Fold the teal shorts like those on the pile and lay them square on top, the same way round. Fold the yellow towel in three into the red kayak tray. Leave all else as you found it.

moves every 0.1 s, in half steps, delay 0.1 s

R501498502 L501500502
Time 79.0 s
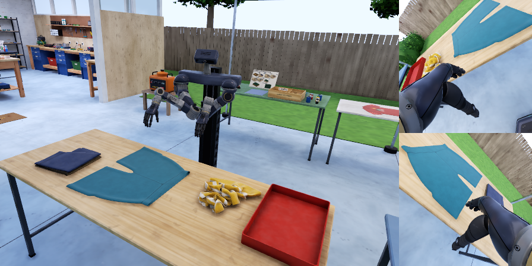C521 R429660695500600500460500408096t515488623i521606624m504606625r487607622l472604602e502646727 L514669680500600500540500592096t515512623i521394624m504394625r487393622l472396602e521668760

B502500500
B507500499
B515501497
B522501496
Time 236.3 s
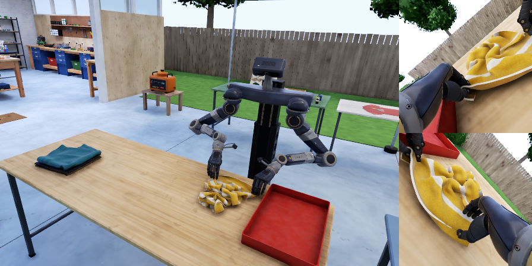C521 R539697580496598483478483404044t515518624i521576625m504576625r488577622l473578609e509660683 L588698541464588467564548560000t515461625i522450626m503452625r487453622l472451609e701668586

R499480503
R502478504
R503480505500498500500
R502484512
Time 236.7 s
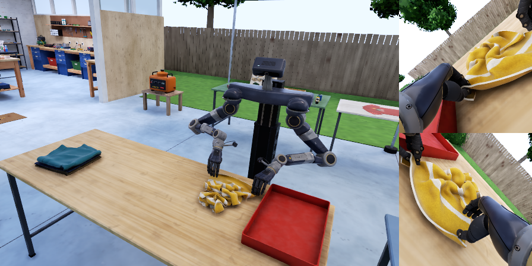C521 R539694580496598483478483404044t515517624i521576625m504576625r488577622l473578609e508659683 L588698541464588467564548560000t515461625i522450626m503452625r487453622l472451609e701668586

R504488520
hold
R503498505
hold
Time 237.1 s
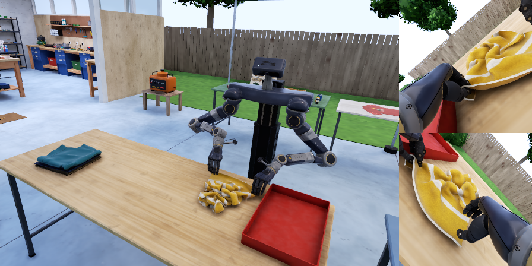C521 R540692583496598483479482404044t515517624i521576625m504576625r488577622l473578609e508657685 L588698541464588467564548560000t515461625i522450626m503452625r487453622l472451609e701668586

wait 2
R505498513496500502500t500501500m500499500
R510498526494502501500m500500501r500499500l500499500
R511500528494502501500t500506500i500498500m500499500
R510500526492500502500t500501500i500500501r500499500
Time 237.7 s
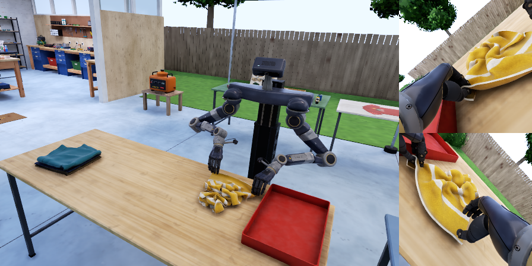C521 R541692585495598481478480404043t515518624i521576625m504576625r488577622l473578609e510657689 L588698541464588468564548560000t515461625i522450626m503452625r487453622l472451609e701668586

R508502523492500502500t500504500i500497500m500498500r500499500
R507500521494500501500t499500500i500499500m500499500r500499500l500499500
R505500518494500501500t500499500m500499500r500499500e506486528
R506502515492500502500t500499500i500499500m500499500r500499500l500499500e505482525
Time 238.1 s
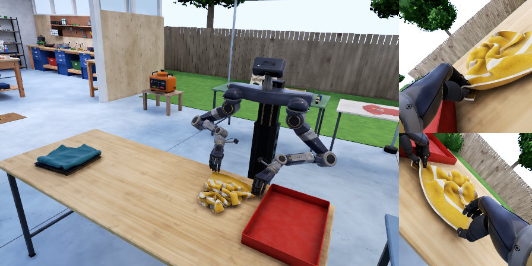C521 R542692590494597475478475406038t515522624i521574626m504575625r488575622l473577609e514656697 L588698541464588467564548560000t515461625i522450626m503452625r487453622l472451609e701668586

R504512511490500503500r500499500l500499500e510486526
R504520511489500501500r500498500l500499500e516492530
R503522510489500501500m500499500l500499500e521498530
R502524508490500503500r500499500e521500522
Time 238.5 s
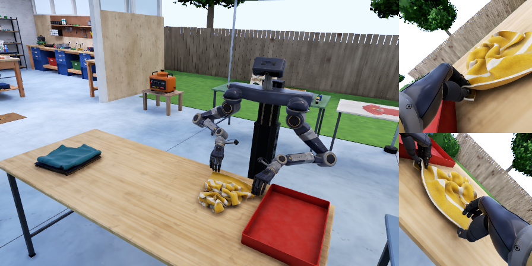C521 R543694593493595468478468408038t515520624i521573626m504574625r488574622l473576609e516653703 L588698541464588467564548560000t515461625i522450626m503452625r487453622l472451609e701668586

R502522499494500501500e510502506
R500516491e495504491
R499508485e484506479
R497502481e478504473
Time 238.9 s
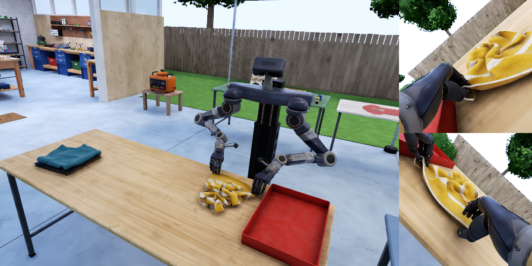C521 R543699592492593464479463410037t515521624i521573626m504573625r488573622l473576609e518654705 L588698541464587467564548560000t515461625i522450626m503452625r487453622l472451609e701668586

R496502480e477504471
R494500481498500501500e480502472
R498500488e488502482
Re496502493
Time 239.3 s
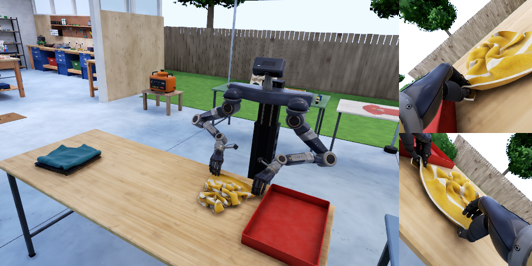C521 R542699588492593464479463410037t515521624i521573626m504573625r488573622l473576609e513654699 L588698541464588467564548560000t515461625i522450626m503452625r487453622l472451609e701668585

R500500500
hold
hold
R498502501504500500500i500499500r500497500l500497500
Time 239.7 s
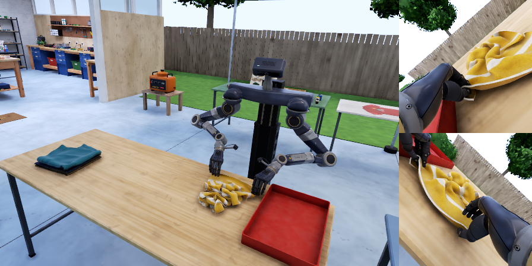C521 R542699587492593464479463410037t515521624i521573626m504573625r488573622l473576609e513654698 L588698541464588467564548560000t515461625i522450626m503452625r487453622l472451609e701668585

R498502501511500499500t500507499i500496499m500498499r500494500l500494500
R501504502512500498500t501521495i500488497m500494498l500494500
R501504502512500498500t502526493i500486497m500492498
R501500502512498498500t503531487i499483495m500490497r500497500l500497500
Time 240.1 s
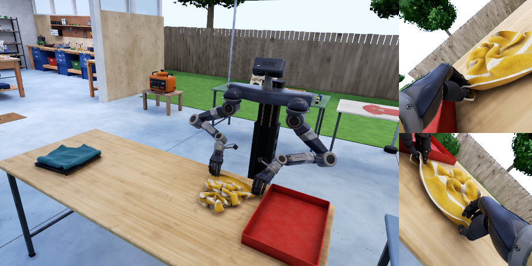C521 R542700587493595471478470407017t516534622i521565624m504569624r488567622l472570609e509653694 L588698541464588467564548560000t515461625i522450626m503452625r487453622l472451609e701668585

R503500501514498497500t498490504i500504502m500500502
R503502501514500497500t498488505i500505502m500503502r500496500l500496500
R501502502512500498500t500502500i500496499m500499500r500496500l500496500
R502500504512500498500t503525489i500485495m500492497r500496500l500496500
